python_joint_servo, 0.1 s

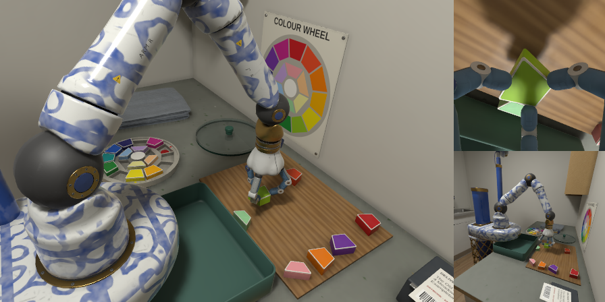R joints -24 41 -22 112 27 32 74, 485 45 67, 0 0 -100, -1 -100 0, 39, tips 0 -28 133, 24 14 133, -24 14 133. Torso joints 583. Base. Camera 71 -413 614, 45 69 -56, 85 -53 3
arm.servo_j([-0.414, 0.713, -0.379, 1.959, 0.472, 0.560, 1.297])
arm.gripper.move(0.039)
arm.move_thumb(0.000, -0.028, 0.133)
arm.move_index(0.024, 0.014, 0.133)
arm.move_middle(-0.024, 0.014, 0.133)
torso.move(0.583)
base.move(0.000, 0.000, 0.000)

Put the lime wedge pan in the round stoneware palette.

arm.servo_j([-0.438, 0.679, -0.372, 1.991, 0.448, 0.553, 1.268])
arm.gripper.move(0.024)
arm.move_thumb(0.000, -0.023, 0.130)
arm.move_index(0.017, 0.010, 0.129)
arm.move_middle(-0.016, 0.010, 0.129)
